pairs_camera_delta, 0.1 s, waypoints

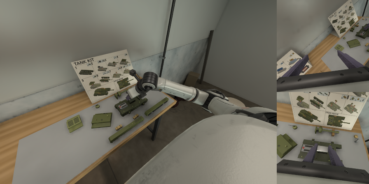R -48 30 615, -37 30 88, 78 -41 47, 47. L -471 76 156, -23 2 97, 97 14 22, 128. Base. Camera 512, 0 -75 -67

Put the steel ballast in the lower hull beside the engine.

R: position x=+3 y=+4 z=+3 rotation rx=+0.0 ry=+0.4 rz=-0.1 grip=-7 | L: position x=+0 y=+0 z=+0 rotation rx=+0.0 ry=+0.1 rz=+0.6 | base forward=-1 left=+0 turn_left=+0.0
